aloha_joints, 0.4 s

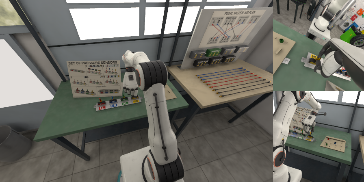R joints 2 33 78 -43 133 142, 547 -15 914, 0 -2 -100, -98 22 0, 0, tips 24 51 154, 26 81 156, 9 64 89, -15 61 80, -31 59 72. Torso joints 422. Base. Camera 20 132 1492, 68 -21 -70, -30 -95 0
[0.029, 0.574, 1.367, -0.757, 2.324, 2.476, 0.00, 0.024, 0.051, 0.154, 0.026, 0.081, 0.156, 0.009, 0.064, 0.089, -0.015, 0.061, 0.080, -0.031, 0.059, 0.072, 0.422, 0.000, 0.000, 0.000]

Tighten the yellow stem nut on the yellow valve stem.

[0.085, 0.567, 1.378, -0.605, 2.272, 2.662, 0.01, 0.024, 0.050, 0.154, 0.026, 0.082, 0.156, 0.009, 0.064, 0.089, -0.015, 0.060, 0.080, -0.030, 0.059, 0.072, 0.422, 0.000, 0.000, 0.000]
